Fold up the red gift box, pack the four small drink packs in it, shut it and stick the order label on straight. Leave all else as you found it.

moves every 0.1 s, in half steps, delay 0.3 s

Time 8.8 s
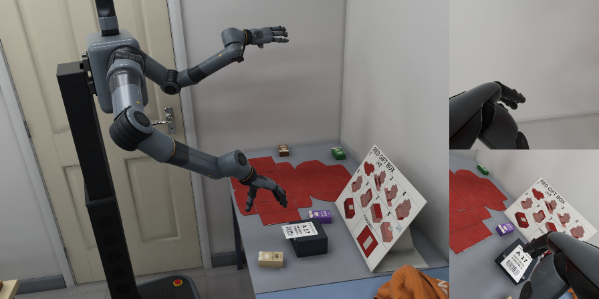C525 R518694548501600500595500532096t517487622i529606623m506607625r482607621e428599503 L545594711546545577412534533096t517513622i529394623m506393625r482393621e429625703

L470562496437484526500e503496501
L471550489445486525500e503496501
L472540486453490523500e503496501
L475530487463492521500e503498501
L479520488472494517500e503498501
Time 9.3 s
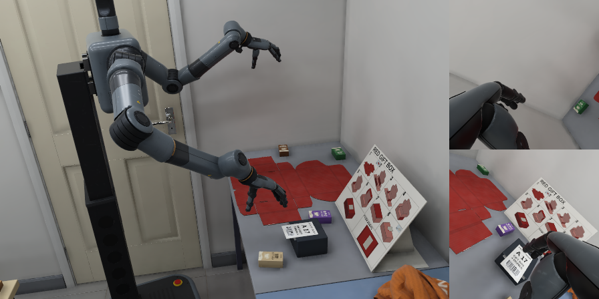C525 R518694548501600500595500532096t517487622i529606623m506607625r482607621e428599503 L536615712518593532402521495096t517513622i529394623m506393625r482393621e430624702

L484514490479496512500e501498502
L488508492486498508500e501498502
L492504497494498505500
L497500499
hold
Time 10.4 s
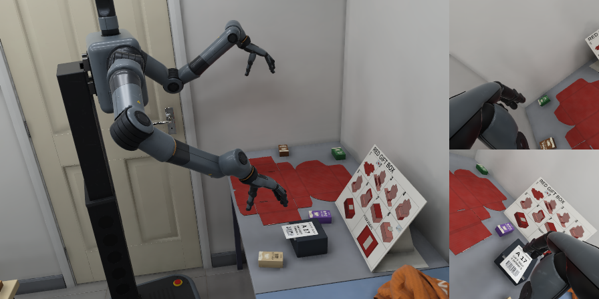C525 R518694549500600500595500531096t517487622i529606623m506607625r482607621e430599504 L529623707501600502401501485096t517513622i529394623m506393625r482393621e431623702

R573418555500514500500
R573418555499514498500
R572420553499514498500
R573420555500516500500
R576420556498516501500
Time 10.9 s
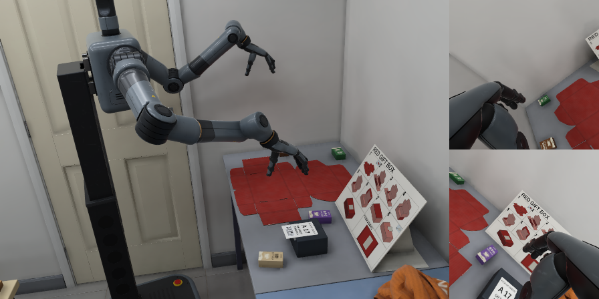C525 R540669566500600500599500516096t517487622i529606623m506607625r482607621e446599509 L529623707501600502401501485096t517513622i529394623m506393625r482393621e431623702

R576418556498514501500
R573418555499514498500e575490563
R572418553499514498500
R566424549500514500500
R541452532
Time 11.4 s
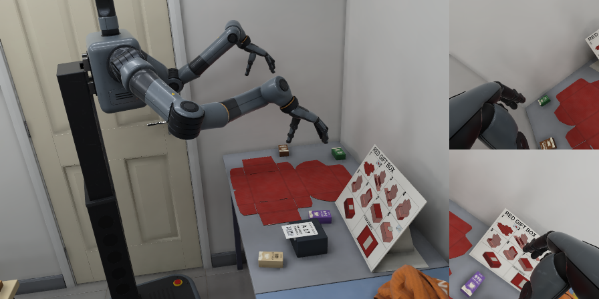C525 R560647581500600500600500502096t517487622i529606623m506607625r482607621e465602523 L529623707501600502401501485096t517513622i529394623m506393625r482393621e431623702

hold
hold
R498498496501500497500
hold
R500504500 L500504500
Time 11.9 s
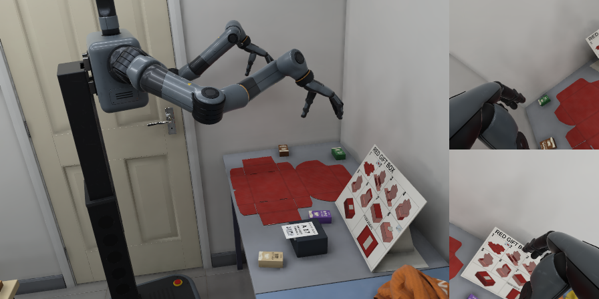C525 R574633592499600499600501493096t517487622i529606623m506607625r482607621e478598537 L530623708501600502401501485096t517513622i529394623m506393625r482393621e431623702

R499512503e499510498 L501512502e500512500
R499518503e499520498 L501518502e501520502
R500524500e500526500 L500524500e501526502
R501530497e500532500 L500530500e500532500
R499538498e500538500 L500538500e500540500
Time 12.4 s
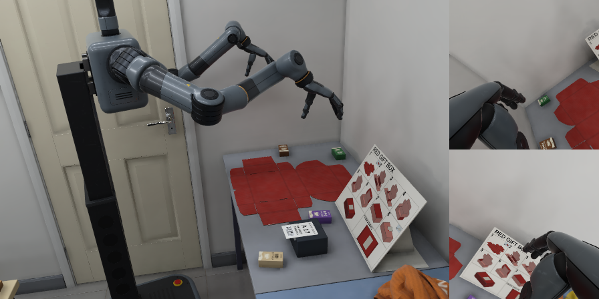C525 R573634591500600500600500492096t517487622i529606623m506607625r482607621e478599537 L529624707501600502401501485096t517513622i529394623m506393625r482393621e430624702

R500544500e500542500 L500544500e500544500
R500550500e500546500 L500550500e497546499
R500554500e498548501 L498554501e495548498
R498546501e498544501 L498546501e497544499
R498540501e500540500 L500538500e500540500
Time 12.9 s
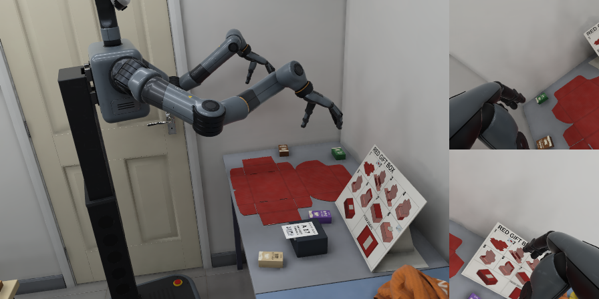C525 R573643591500600500600500493096t517487622i529606623m506607625r482607621e478609537 L529633707501600502401501485096t517513622i529394623m506393625r482393621e431634702

R500538500e500538500 L500536500e500540500
R500540500e500540500 L500540500e500540500
R500540500e500540500 L500542500e498542501
R500540500e500540500 L500540500e500542500
R500540500e500542500 L498540501e500542500
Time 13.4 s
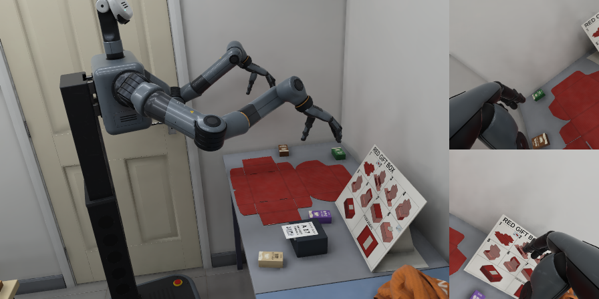C525 R573656591500600500600500493096t517487622i529606623m506607625r482607621e478621537 L529646707501600502401501485096t517513622i529394623m506393625r482393621e430646702

R498538501e500542500 L499538498e500542500
R498542501e500542500 L500542500e500542500
R500540500e500542500 L500540500e500542500
R499542498e500542500 L498544501e498544501
R500542500e500542500 L500542500e500542500
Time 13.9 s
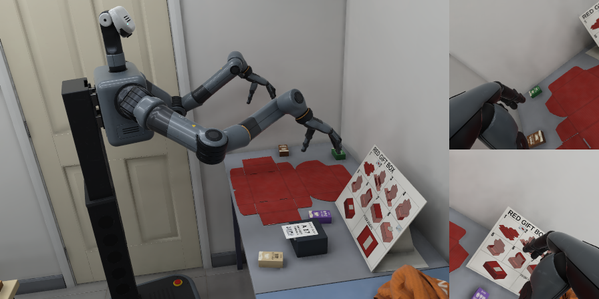C525 R573667591500600500600500493096t517487622i529606623m506607625r482607621e478632537 L529657707501600502401501485096t517513622i529394623m506393625r482393621e430657702

R500544500e500542500 L500542500e500542500
R500540500e500542500 L500540500e500542500
R500542500e500542500 L500542500e498542501
R500540500e500540500 L500540500e500542500
R498540501e500542500 L498542501e500542500
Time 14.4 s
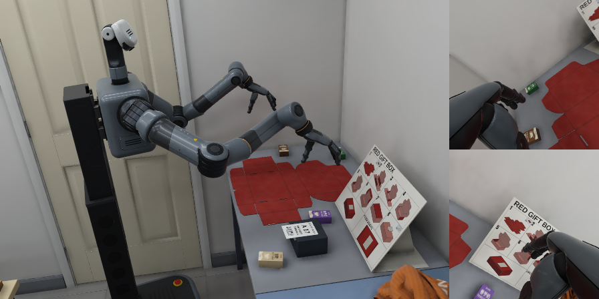C525 R573679591500600500600500493096t517487622i529606623m506607625r482607621e478644537 L529669707501600502401501485096t517513622i529394623m506393625r482393621e430669702

R498542501e500542500 L498542501e497542499
R500540500e500540500 L500540500e500540500
R500540500e500540500 L500538500e500540500
R500540500e500540500 L500540500e500540500
R500540500e500540500 L500540500e500540500
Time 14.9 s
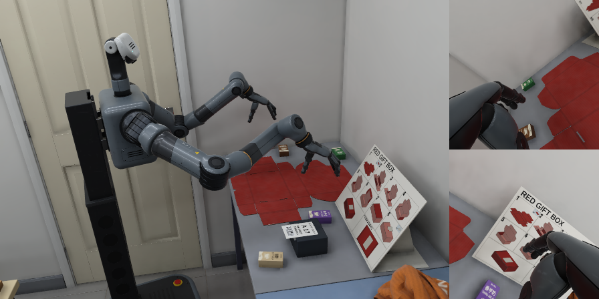C525 R573690591500600500600500493096t517487622i529606623m506607625r482607621e478655537 L529681708501600502401501485096t517513622i529394623m506393625r482393621e430680702

R500540500e500542500 L499540498e500542500
R500540500e500542500 L499540498e500542500
R500540500e500542500 L500540500e500542500
R500542500e500542500 L500542500e500542500
R498542501e500542500 L498542501e500542500
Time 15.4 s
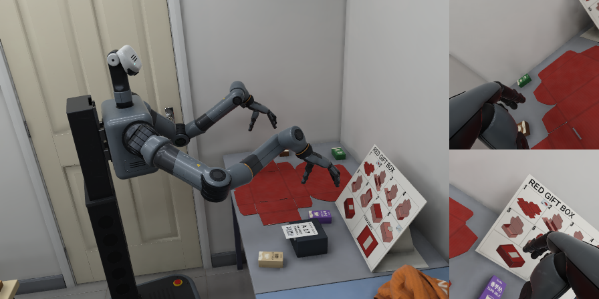C525 R573702591500600500600500493096t517487622i529606623m506607625r482607621e478666537 L529692707501600502401501485096t517513622i529394623m506393625r482393621e430691702

R498540501e500542500 L498540501e500542500
R499536498e500540500 L500536500e502540499
R499530498e502536499 L500530500e504536500
R500522500e502528499 L500522500e503528501
R500514500e503518501 L500514500e501518502
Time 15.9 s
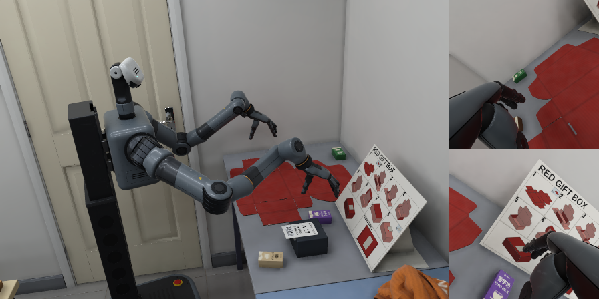C525 R573713591500600500600500493096t517487622i529606623m506607625r482607621e478678537 L529703707501600502401501485096t517513622i529394623m506393625r482393621e430703702

R500506500 L500506500
hold
hold
hold
R499528498
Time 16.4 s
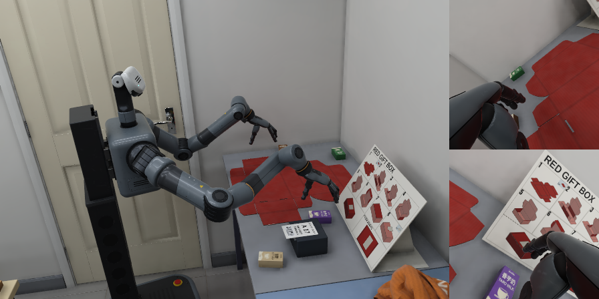C525 R573718591500600500600500493096t517487622i529606623m506607625r482607621e478685537 L529709707501600502401501485096t517513622i529394623m506393625r482393621e431709702

R499554498
R499572498 L500502500
R500576500
R498572501
R500554500
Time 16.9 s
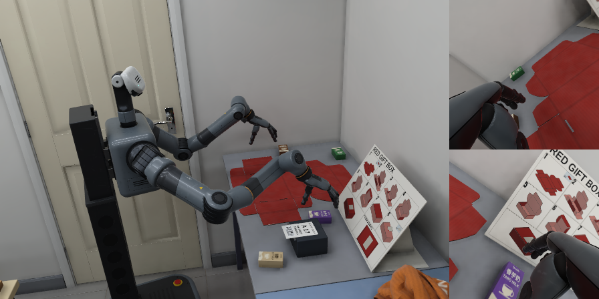C525 R573726591500600500600500492096t517487622i529606623m506607625r482607621e477687537 L529709707501600502401501485096t517513622i529394623m506393625r482393621e431709702

R498532501
R500510500
hold
Rt500502501m500497500r500497500
Rt500508502m500492500r501492500
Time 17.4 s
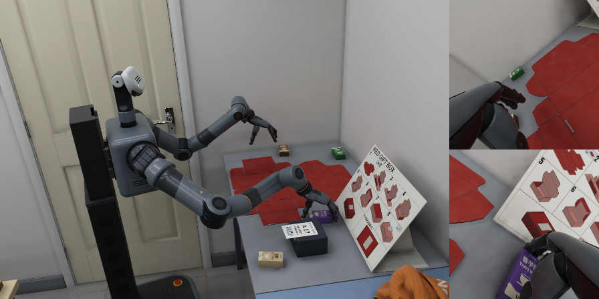C525 R573740591500600500600500492096t517487622i529606623m506607625r482607621e475693539 L529709707501600502401501485096t517513622i529394623m506393625r482393621e431709702

Rt500511501m500488500r501488500
Rt500510501m500488500r501488500
Rt500512500m500493500r501488500
Rt500503501i500497501m500499500r500501500
Rt500510501i500493502m500498500
Rt500517501i499489503m500494500
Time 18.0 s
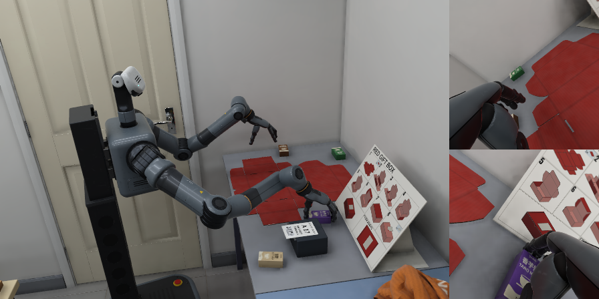C525 R573740591500600500600500492089t517496624i529606623m506598625r483597621e475693539 L529709707501600502401501485096t517513622i529394623m506393625r482393621e431709702

Rt500519501i499490503m500493500
R500500500t500520500i499490503m500490500r500499500
Rt501520500r500497500
hold
R499498498
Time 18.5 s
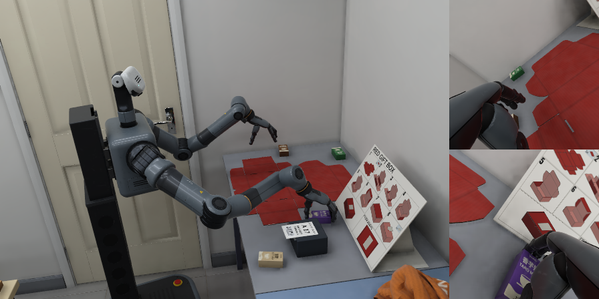C525 R573740591500600500600500492082t517501624i529601625m506597624r483596621e475693539 L529709707501600502401501485096t517513622i529394623m506393625r482393621e431709702

R500484496
R502470490500498500500
R507472477500494500500
R512484459500492500500
R514498454500492500500t503522501i499492502m500493500e495482478
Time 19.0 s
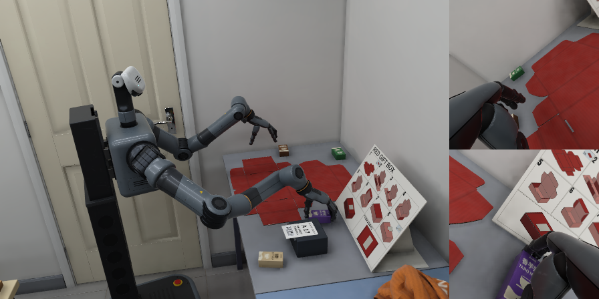C525 R574738590500600500600500493082t516500624i529601625m506595625r483593621e475692538 L530709707501600502401501485096t517513622i529394623m506393625r482393621e431709702

R511506457500492500500
R506518475
R502526490t502517501i500494502m500494500
R499520498t500505501i500498501m500498500
Rt499499500i500501500m500501500r500501500
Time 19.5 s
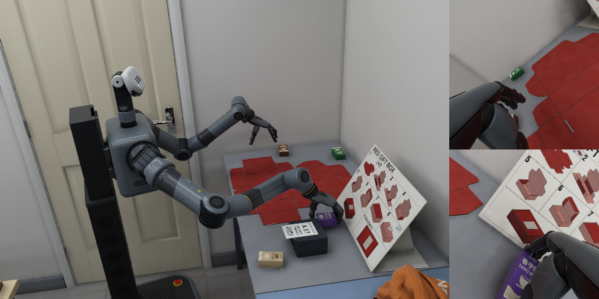C525 R577737580500600500600500500082t516500624i529601625m506595625r483593621e474688534 L530709707501600502401501485096t517513622i529394623m506393625r482393621e431709702

Rt499498500m500501500r500502500
Rt500499500i500501500m500502500r500503500
Rt500498500i500502499m500502500r500503500
R500500500t500493499i500502499m500507500r499507500
Rt501490498i500503499m500509500r499509500
Rt501491497i501505498
Rt501496499i501506498m500504500r499506500
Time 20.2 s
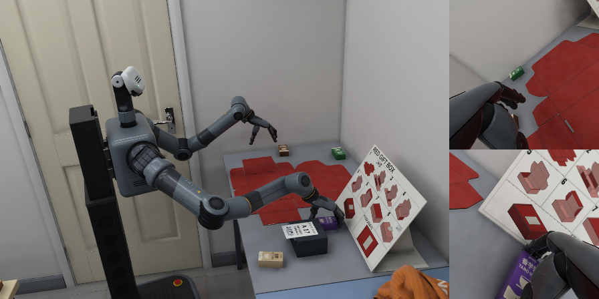C525 R577740580500600500600500500087t516496624i529602625m506597625r483596621e474690534 L529709707501600502401501485096t517513622i529394623m506393625r482393621e431709702

R500496500i500503499
R500478500
R500456500
R498438501t500501500
R496428502
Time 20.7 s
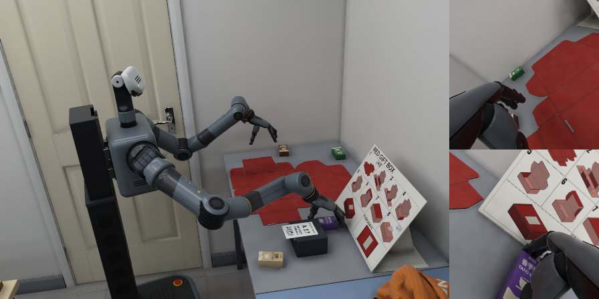C525 R577740580500600500600500500096t517486621i529606624m506607625r482607621e474690534 L529709707501600502401501485096t517513622i529394623m506393625r482393621e431709702

R488426503500496500500
R474434510500492500500
R453450517501486502500
R434466523501482502500
R425474528501480502500e470476459
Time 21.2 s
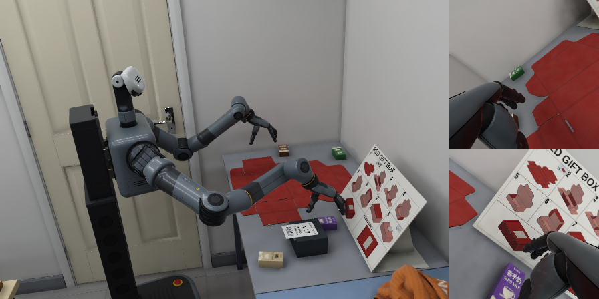C525 R576723580501600500600499501096t517487621i529606623m506607625r482607621e474684531 L529709707501600502401501485096t517513622i529394623m506393625r482393621e431709702

R426476527501480502500e469476461
R453486517501486502500
hold
hold
hold
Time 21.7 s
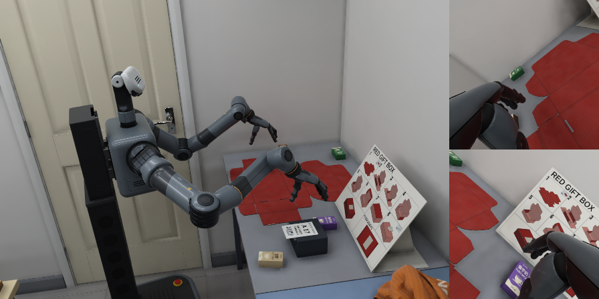C525 R559713586501600500599499517096t517487622i529606623m506607625r482607621e468678521 L529709707501600502401501485096t517513622i529394623m506393625r482393621e431709702

hold
R498498501 Lt517491502i501493497m500497500
Lt548462497i502482491m500484497r499493497
Lt560431480i503470480m500471491r498479491
Lt540412460i503471477m500463482r497474486
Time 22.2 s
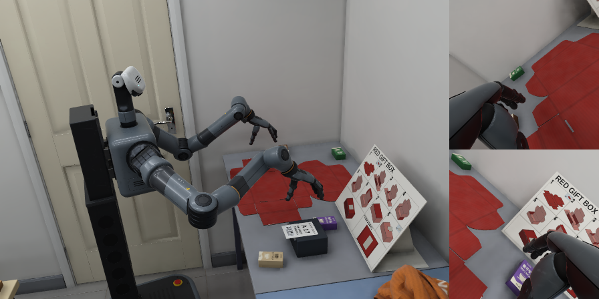C525 R557713587500600500598500520096t517487622i529606623m506607625r482607621e467678520 L530709707501600502401501485096t517513622i529394623m506393625r482393621e431709702

Lt498417454i502482484m500471481r497473481
Lt479446469i501494493
Li500496496m500493492r499490491
Lr499495495
Rt500499500 Lt494497499
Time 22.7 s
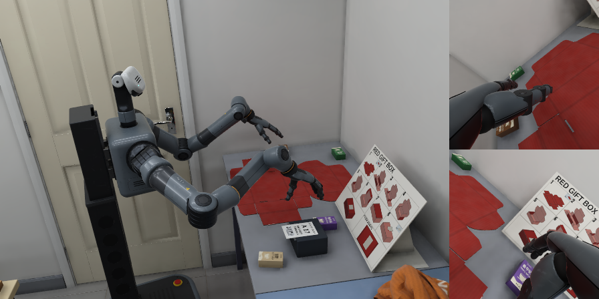C525 R557713587500600500598500519096t517487622i529606623m506607625r482607621e467678520 L529709707501600502401501485049t581423588i533361601m506354609r479367608e431709702

Rt517509503i501507497m500503499 Lt499499499i500499498
Rt549538497i502517491m500515497r499507497 Lt499499499i500499498
Rt560569480i503530480m500526492r498516493 Lt499500500
Rt540589460i503529477m500535484r497529483 Li500499498
Rt500582455i502520483m500527484r497530479 Li500499498
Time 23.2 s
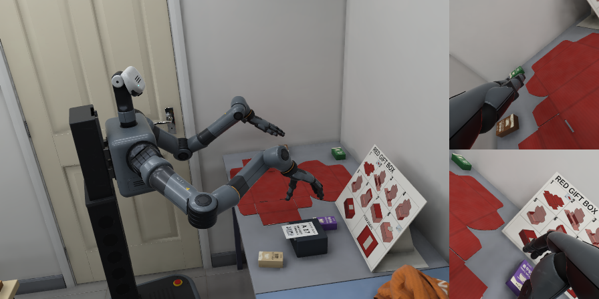C525 R557713587500600500598500519096t520488622i529607623m506607625r482607621e467678520 L529709707501600502401501485029t559397574i533357597m506347601r478356597e431709702

R500500500m500517488 Li500498497
Ri501505495m500510491
Rt489508497m500506494r500503497 Li500497497
R496500502497502503500t492505498i500504496 L497504503498502501500
R483504512492506517500i500501499 L494528520497506512500i500498497
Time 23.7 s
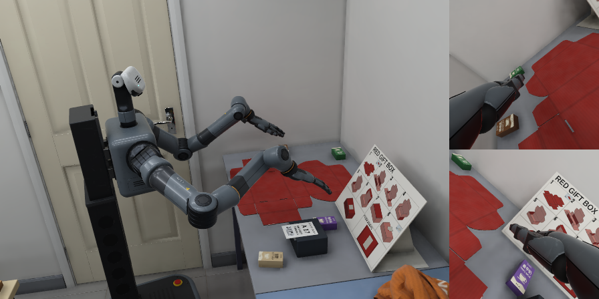C525 R557713587500600500598500519032t572594578i533637603m506647607r478642600e467678520 L529709707501600502401501485027t558397574i533360600m506347601r478356597e431709702

R471510524488508532500i500501499r500500499 L490556540495510524500i500498497
R466516526491494539500i500501498r500499500 L487568550496512530500i500500499
R463522521500476539500 L487570550497512532500
R462534513503464531500t501499500i500500499 L487566548497512532500i500501501
R463544510502456519500i500499500 L486560542497512528500
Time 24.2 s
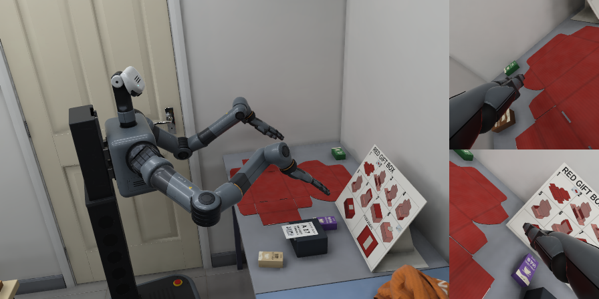C525 R553714589487599496598513515027t559603574i533641599m506653601r478644597e471678524 L528715711492600500401492489029t558397574i533357596m506347601r478356597e431708704

R466558511498452505500t499500500i500503496r500501500 L490538526498506516500
R468562512496454495500t499500500
R479540507496472495500 L498500501502500499500
hold
Rr500501498
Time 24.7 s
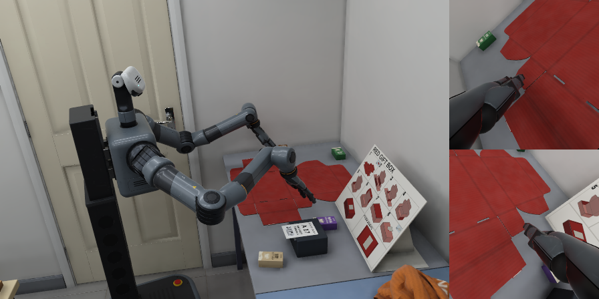C525 R542725593468594485581535546026t559603574i533638602m506653601r478644597e472680527 L523731723466594499406466500028t558397574i533357596m506347601r478356597e434703708

hold
R500502500r500500499 L500504500
R497520503r500499501 L501520497
R496540506 L501538493
R497548508 L501548493
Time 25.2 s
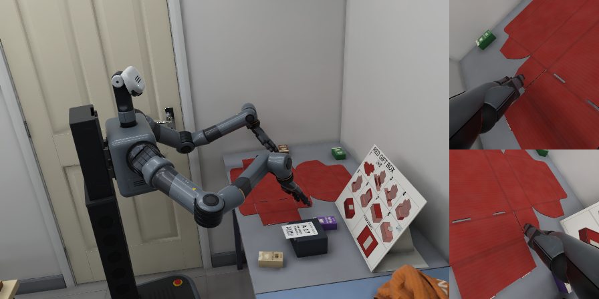C525 R540730593472594479576535555027t558603574i533640600m506653601r478645596e471682526 L523732723466594499406466500028t558397574i533357596m506347601r478356597e434703708

R496546511 L500546491500502500500
R488530517 L492528482
R478512525 L484512474m500500501
R473508519m500499501 L479508477m500501502
R470506507499500503500i500503496m500497503 L474506486m500503504
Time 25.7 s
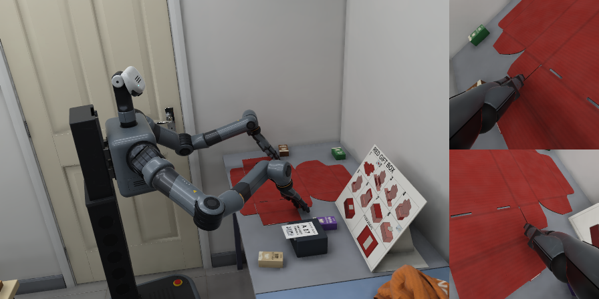C525 R539739595472594479576535555027t558603574i533640600m506653601r478644597e471686528 L523741721466594500406466500028t558397574i533357596m506347601r478356597e432706707

R449506494i500503496 L452504487m500503503
R427504485i500503495m500496505 L428504482m500504504
R417504476m500496504 L419504475m500505506
R419504471i500503495m500496505 L421504470
R427504465i500500499m500495506e454460451 L427504465
